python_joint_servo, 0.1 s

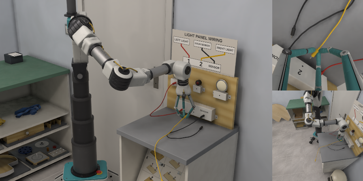R joints 44 51 -55 99 63 -83 -101, 586 -318 51, 11 9 -99, -76 65 -2, 7, tips 0 -13 198, 7 6 198, -4 6 197. Torso joints 500. Base. Camera 101 -2185 927, 10 93 -35, 99 -11 0
arm.servo_j([0.763, 0.893, -0.953, 1.722, 1.091, -1.443, -1.757])
arm.gripper.move(0.007)
arm.move_thumb(0.000, -0.013, 0.198)
arm.move_index(0.007, 0.006, 0.198)
arm.move_middle(-0.004, 0.006, 0.197)
torso.move(0.500)
base.move(0.000, 0.000, 0.000)

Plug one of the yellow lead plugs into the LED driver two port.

arm.servo_j([0.763, 0.894, -0.953, 1.723, 1.091, -1.443, -1.757])
arm.gripper.move(0.000)
arm.move_thumb(0.000, -0.002, 0.195)
arm.move_index(-0.004, -0.003, 0.193)
arm.move_middle(0.004, -0.002, 0.193)
